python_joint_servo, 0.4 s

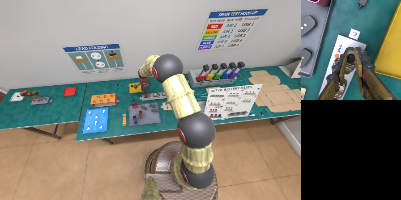R joints -22 33 30 77 0 39 82, 625 247 58, 0 0 -100, 86 50 1, 17. Torso joints 255. Base. Camera 47 196 930, 51 0 -86, 1 -100 0
arm.servo_j([-0.392, 0.584, 0.531, 1.343, 0.000, 0.673, 1.434])
arm.gripper.move(0.017)
torso.move(0.255)
base.move(0.000, 0.000, 0.000)

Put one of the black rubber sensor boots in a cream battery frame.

arm.gripper.move(0.032)
